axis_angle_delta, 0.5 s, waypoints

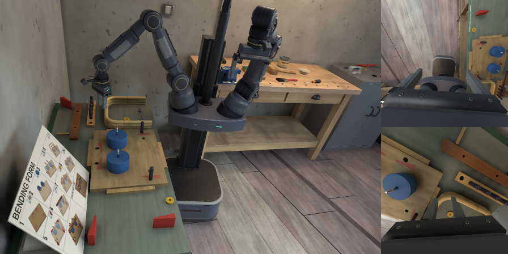R 165 -589 908, 0 1 -100, -74 -67 -1, 33. L 446 21 1259, 0 0 -100, 0 -100 0, 110. Base. Camera 1370 -349 1601, -83 17 -54, 9 98 16

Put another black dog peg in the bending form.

right position: -12.0 -8.7 -2.3; rotation: -0.06 0.06 1.00 7.3
left position: 0.0 0.0 0.0
base: 0.0 0.0 0.0
